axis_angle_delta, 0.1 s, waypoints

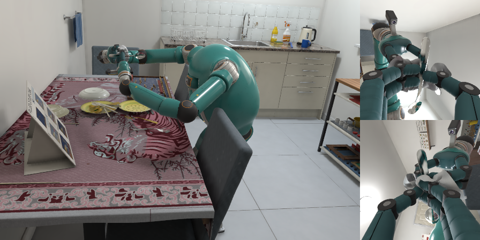R 536 -17 394, -27 92 27, -13 24 -96, 0, tips 0 -4 145, 12 5 148, -12 3 148. L 541 1 384, 0 -90 43, 0 43 90, 3, tips 0 12 130, 12 -8 130, -12 -7 130. Base. Camera 744 1532 690, -30 -87 -38, -95 31 6

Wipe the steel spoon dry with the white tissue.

right position: 4.0 0.3 0.2; rotation: -0.11 0.38 0.92 2.6; thumb: 0.0 2.5 -1.6; index: 0.0 -2.3 -1.3; middle: 0.0 -2.3 -1.4
left position: -0.1 -0.1 0.0; rotation: -0.04 -0.17 -0.98 0.1; gripper: 0.0; thumb: 0.0 -0.4 -0.2; index: 0.0 0.2 -0.1; middle: 0.0 0.2 -0.1
base: -0.1 0.0 0.0
